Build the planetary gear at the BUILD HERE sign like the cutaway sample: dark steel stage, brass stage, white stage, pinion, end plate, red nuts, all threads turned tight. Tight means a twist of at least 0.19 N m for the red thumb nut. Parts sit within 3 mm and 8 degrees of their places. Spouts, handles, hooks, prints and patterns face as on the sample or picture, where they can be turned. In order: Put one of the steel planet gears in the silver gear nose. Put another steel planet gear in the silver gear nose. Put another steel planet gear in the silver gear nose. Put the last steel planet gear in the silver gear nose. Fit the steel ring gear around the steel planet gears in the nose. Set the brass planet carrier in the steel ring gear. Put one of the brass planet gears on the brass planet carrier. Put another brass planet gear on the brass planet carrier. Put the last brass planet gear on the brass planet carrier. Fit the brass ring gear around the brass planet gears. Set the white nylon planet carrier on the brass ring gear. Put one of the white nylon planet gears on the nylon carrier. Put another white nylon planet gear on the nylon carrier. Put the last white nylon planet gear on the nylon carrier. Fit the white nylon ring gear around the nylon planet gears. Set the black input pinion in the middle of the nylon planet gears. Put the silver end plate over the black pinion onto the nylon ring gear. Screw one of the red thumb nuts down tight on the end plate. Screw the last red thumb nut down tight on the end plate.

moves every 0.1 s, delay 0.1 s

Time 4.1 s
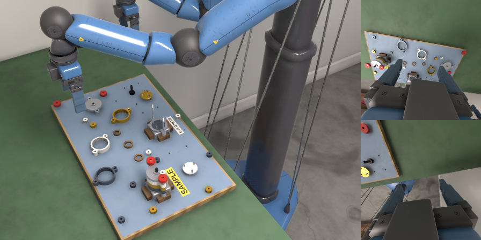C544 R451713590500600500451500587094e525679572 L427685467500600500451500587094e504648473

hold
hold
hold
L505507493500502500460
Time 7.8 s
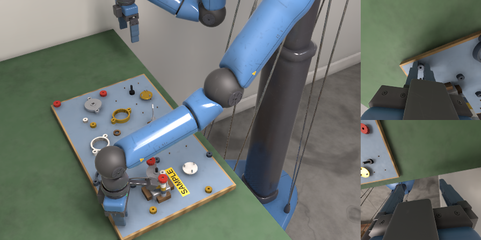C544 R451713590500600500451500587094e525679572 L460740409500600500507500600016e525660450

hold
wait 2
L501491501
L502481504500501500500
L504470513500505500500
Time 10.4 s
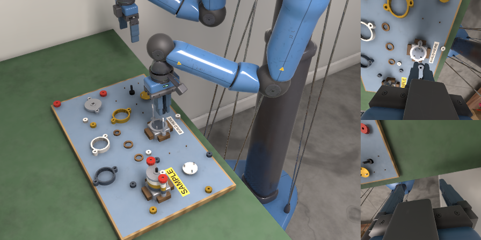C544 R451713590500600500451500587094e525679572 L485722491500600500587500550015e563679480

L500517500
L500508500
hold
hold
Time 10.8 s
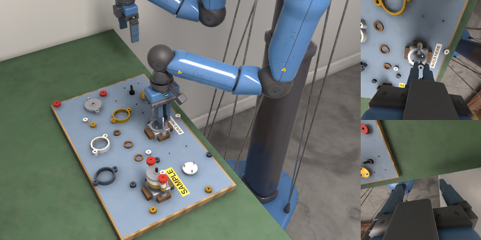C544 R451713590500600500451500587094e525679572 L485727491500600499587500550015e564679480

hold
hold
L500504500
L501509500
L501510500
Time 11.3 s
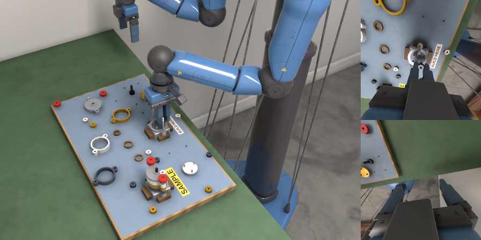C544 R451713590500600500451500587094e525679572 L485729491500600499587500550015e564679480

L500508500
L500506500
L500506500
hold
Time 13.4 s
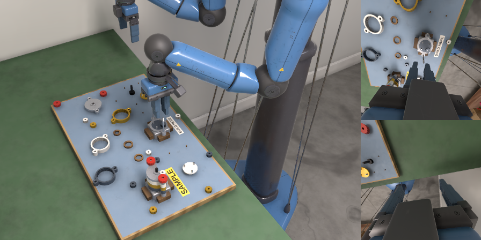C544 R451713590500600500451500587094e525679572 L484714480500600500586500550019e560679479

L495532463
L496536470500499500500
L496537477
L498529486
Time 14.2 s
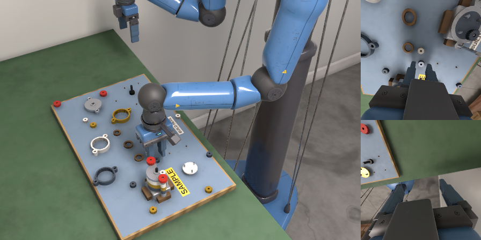C544 R451713590500600500451500587094e525679572 L481736461500600500586499552028e559678476

L500500500
L500501500
L500506500
L501511500
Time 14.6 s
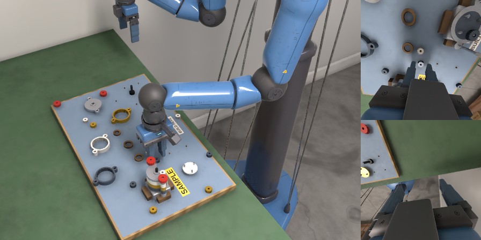C544 R451713590500600500451500587094e525679572 L481736461500600500586500552028e559678476

L501510500
L500506500
L500502500
hold
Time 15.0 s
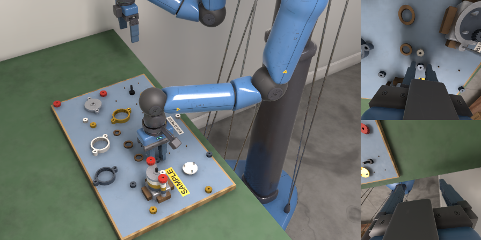C544 R451713590500600500451500587094e525679572 L481740461500600500586500552028e559678476

L500500500500500500472
hold
hold
hold
hold
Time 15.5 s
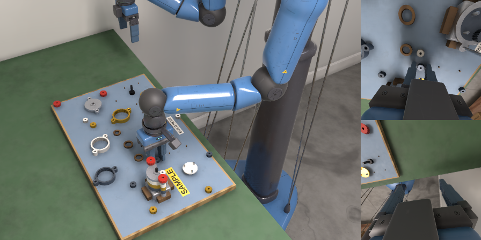C544 R451713590500600500451500587094e525679572 L481740461500600500586500552015e559678476

hold
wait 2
L500492500
L500483501
L501471506
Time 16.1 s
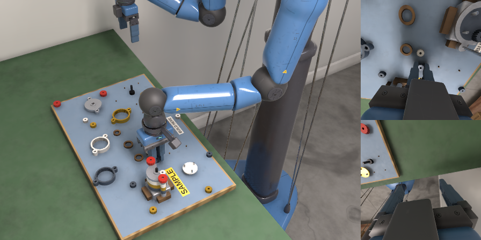C544 R451713590500600500451500587094e525679572 L481738461500600500586500552015e559678476

L501462514
L501459523
L501462531500501500500
L502468537
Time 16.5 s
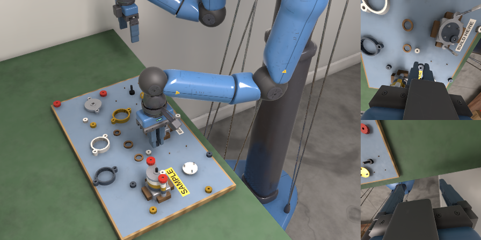C544 R451713590500600500451500587094e525679572 L481724466500600500586500552015e559679477

L502476541
L502490544
L502505545501501499500
L501522537
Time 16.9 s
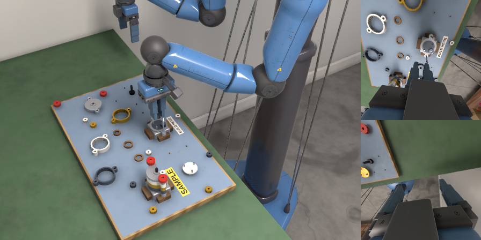C544 R451713590500600500451500587094e525679572 L482714484500600499586501551015e558678480

L501532526
L501528513
L500518504
L500509500
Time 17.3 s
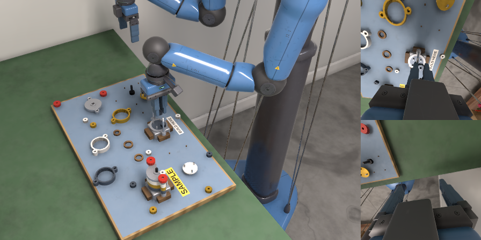C544 R451713590500600500451500587094e525679572 L482726496501600500586499550015e560679482

hold
hold
hold
L500504500
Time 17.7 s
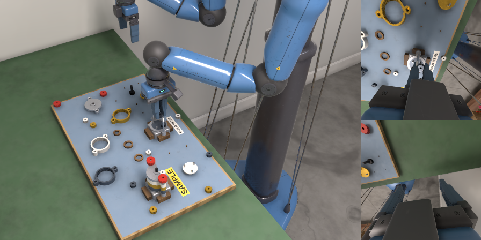C544 R451713590500600500451500587094e525679572 L482727496500600500586500550015e560679481

L500509500
L500510500
L500508500
L501506500
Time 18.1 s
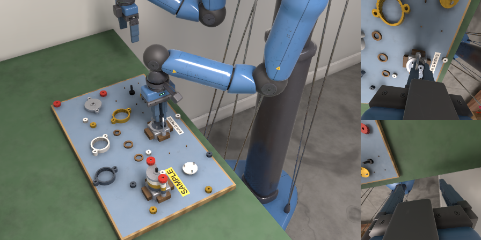C544 R451713590500600500451500587094e525679572 L482731496500600500586499550015e560679481

L501506500
hold
L500501500
hold
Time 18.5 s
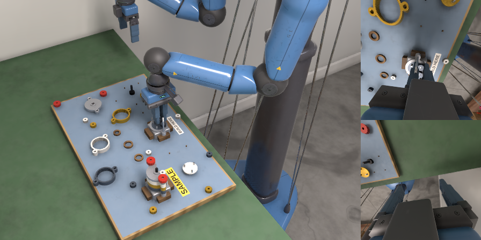C544 R451713590500600500451500587094e525679572 L482732496500600500586500550015e560679481

hold
L500500500500501500510
L500500500500501500504
L500495500
L500486500
L497474495500498501500
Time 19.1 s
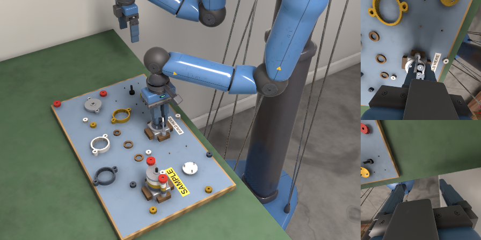C544 R451713590500600500451500587094e525679572 L482732496501600500587499550025e560679481

L495462486500494500500
L491463473500490500500
L486474460499486500500
L484487452499483500509
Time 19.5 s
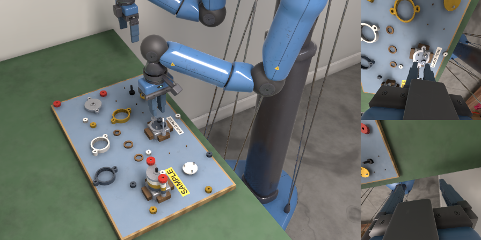C544 R451713590500600500451500587094e525679572 L479717487499600500581500559019e556678480

L483495449500482500500
L482500448500481500500
L482503448500481500500
L483511450499482500500
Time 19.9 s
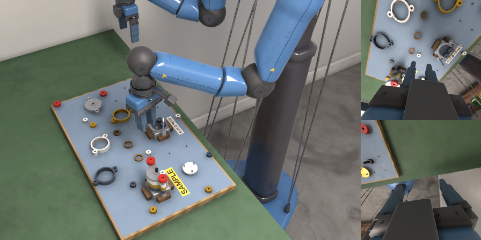C544 R451713590500600500451500587094e525679572 L473715468500600501564500577028e550677477

L485522454499484500500
L486531459499485500500
L488538463499486500500
L490536471499490500500
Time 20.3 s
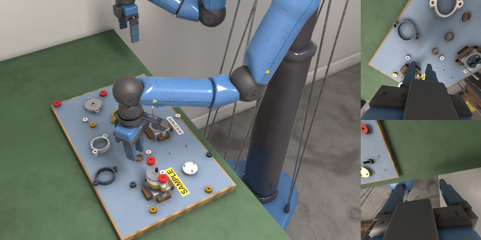C544 R451713590500600500451500587094e525679572 L465725445500600500541500591028e540673469

L493528481500494501500
L496517491500496501500
L499507497
hold
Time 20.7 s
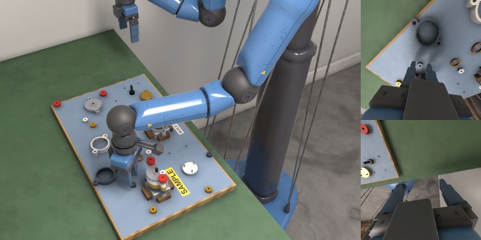C544 R451713590500600500451500587094e525679572 L463736438500600501532499595028e538672466

L501500501
hold
hold
L500506500
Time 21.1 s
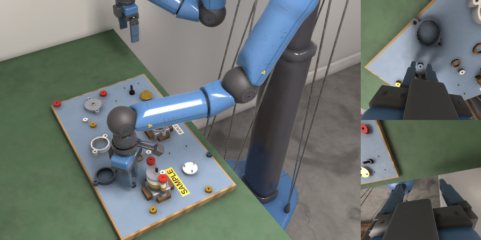C544 R451713590500600500451500587094e525679572 L463736438500600500532500595028e538672466

L501511500
L501510500
L501506500
L500503500
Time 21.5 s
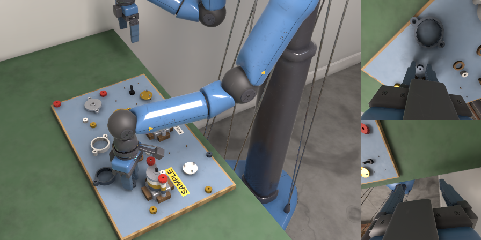C544 R451713590500600500451500587094e525679572 L463740438500600500532500595028e538672466

hold
hold
L500499500500500500472
hold
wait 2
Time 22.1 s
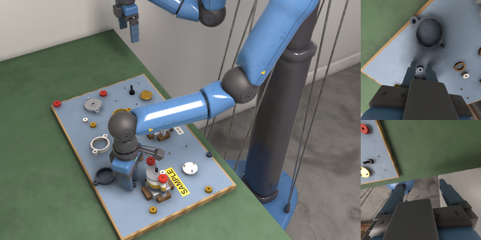C544 R451713590500600500451500587094e525679572 L463740438500600500532500595027e537672466

hold
hold
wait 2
L501491501
L501481504500499500500
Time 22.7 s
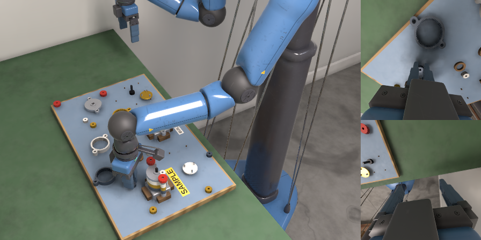C544 R451713590500600500451500587094e525679572 L463740438500600500532500595015e538672466

L504469512500495500500
L507459521500491500500
L509457529500487500500
L511461534500485499500
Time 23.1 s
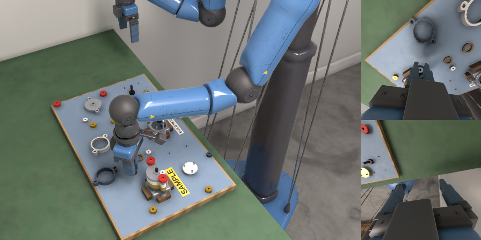C544 R451713590500600500451500587094e525679572 L465725445499600500523500597015e542674470

L512473538500483499500
L513484541500482500500
L514493543501482500500
L513498543501481500500
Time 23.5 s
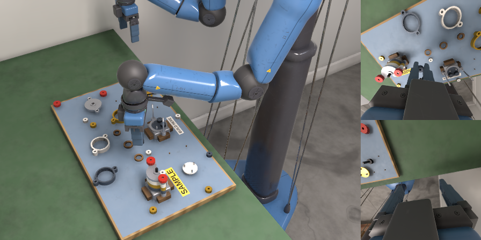C544 R451713590500600500451500587094e525679572 L470715459500600499501501600015e546676474

L514500543501481500500
L514501542501482500500
L512501537500484500500
L509502531500486500500
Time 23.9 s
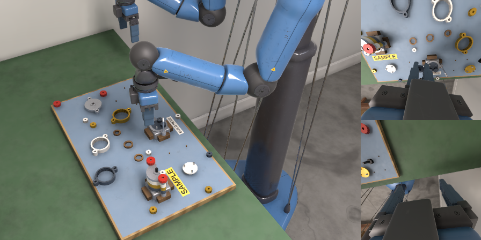C544 R451713590500600500451500587094e525679572 L476715480500600499470500595015e554678480

L506509519501491500500
L503517508
L501520502
L500518500500500500500
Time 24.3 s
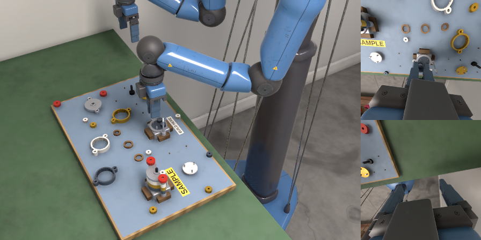C544 R451713590500600500451500587094e525679572 L478720487500600500460500592015e557678481

L500511500
hold
hold
hold
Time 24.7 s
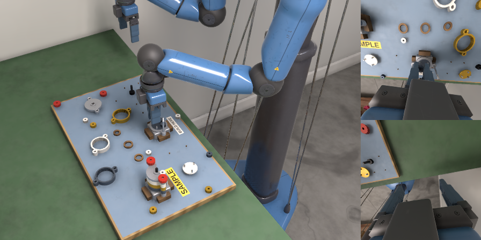C544 R451713590500600500451500587094e525679572 L478724487500600500460500592015e557678480

L500505500
L500510499
L500512499
L500512500
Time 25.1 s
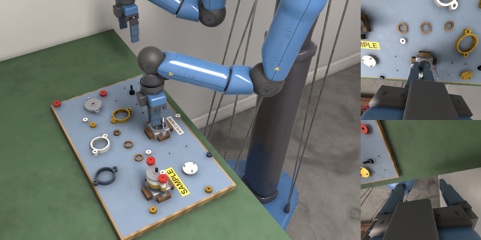C544 R451713590500600500451500587094e525679572 L478727487500600500460500592015e558678480

L500510500
L500507500
L500507500
L500506500
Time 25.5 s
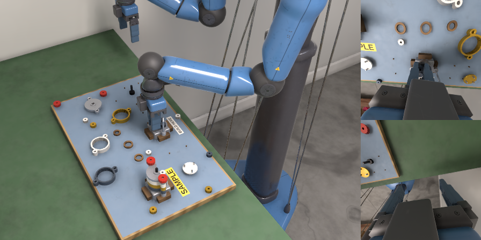C544 R451713590500600500451500587094e525679572 L478731487500600500460500592015e558678480

L500503500
hold
hold
L500500500500499500510
L500500500500499500504
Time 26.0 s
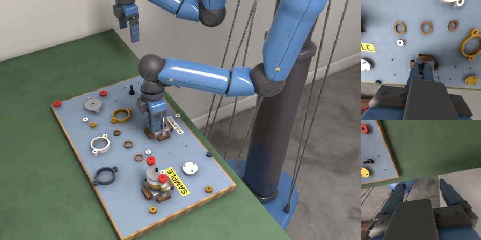C544 R451713590500600500451500587094e525679572 L478732487500600500459500591015e558678480

L500498500
L500490500
L500480500
L500465500
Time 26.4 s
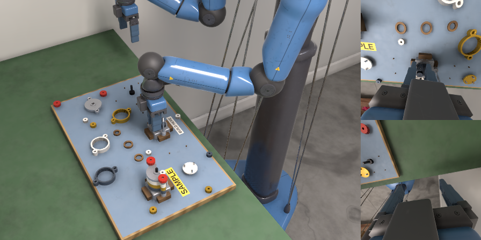C544 R451713590500600500451500587094e525679572 L478729487500600500459500591020e558678480

L501456500
L507464497
L516479492500499500509
L531491485500497500500
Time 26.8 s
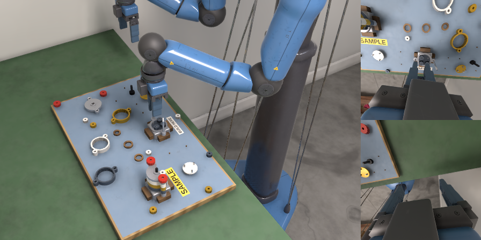C544 R451713590500600500451500587094e525679572 L480714486499600500459500591019e557678480

L543498479500496501500
L549505476500496500500
L549512476500496498500
L544523478500496498500
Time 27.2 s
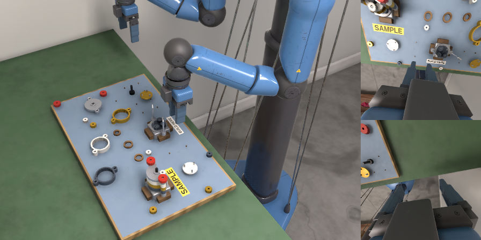C544 R451713590500600500451500587094e525679572 L502715476499600500453499588028e578679479

L539532480500497499500
L535538482499497500500
L531539485499497500500
L522531489
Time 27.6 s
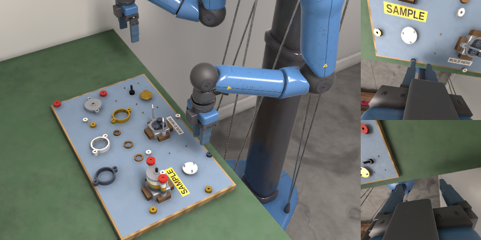C544 R451713590500600500451500587094e525679572 L516729469500600500449500586028e592677483

L512519494500499500500
L504509498
hold
L499500500
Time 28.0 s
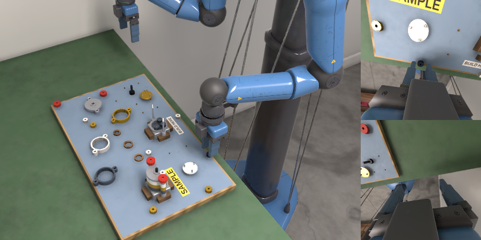C544 R451713590500600500451500587094e525679572 L521736466500600500448500586028e598676486

hold
L500500500
L501505500
L501509500
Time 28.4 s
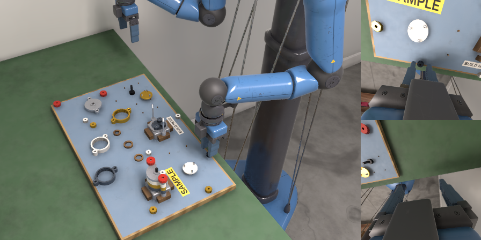C544 R451713590500600500451500587094e525679572 L520737466500600500448500586028e598676485

L501508500
L500506500
L500503500
hold
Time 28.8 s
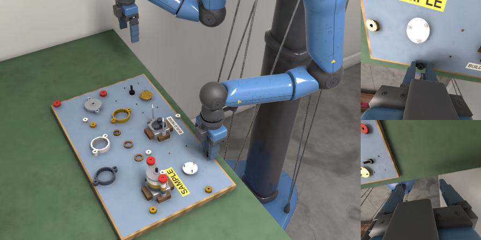C544 R451713590500600500451500587094e525679572 L521740466500600500448500586028e598676486

L501500500500500500472
hold
hold
hold
hold
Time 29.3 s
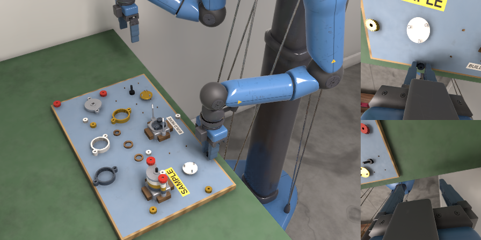C544 R451713590500600500451500587094e525679572 L521740466500600500448500586017e598676486

hold
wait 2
L499492501
L497482502500499500500
L489471506500496500500
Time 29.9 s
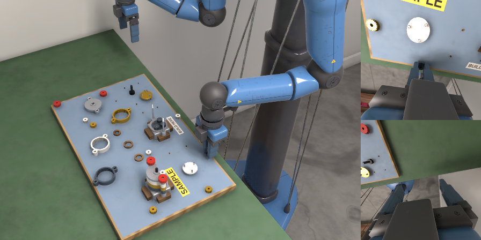C544 R451713590500600500451500587094e525679572 L521739467500600500448500586015e598676485

L481463511500494500500
L475461515500492500500
L471463518500490500500
L467466520500490501500
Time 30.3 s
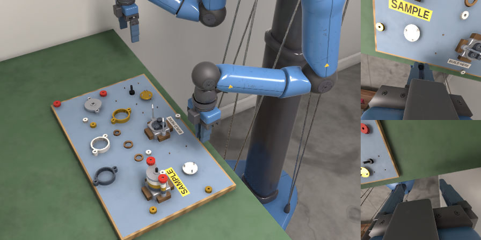C544 R451713590500600500451500587094e525679572 L512722472500600500439500580015e588678481

L465471521501489502500
L461480523501487503500
L458489525501487503500
L458495526501487501500
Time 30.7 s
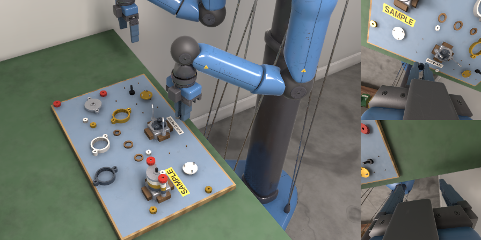C544 R451713590500600500451500587094e525679572 L495711481497600500426498567015e570679479

L459500525501486499500
L466507521501488498500
L475515516500491498500
L487527508500495498500
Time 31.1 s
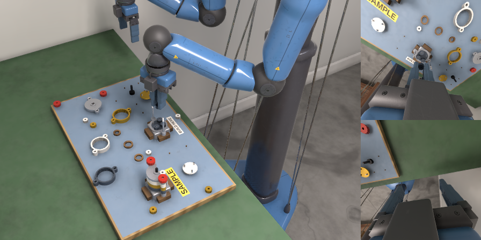C544 R451713590500600500451500587094e525679572 L481712491499600500416499554015e557678481

L496535503
L500529500
L501518499
L501508499
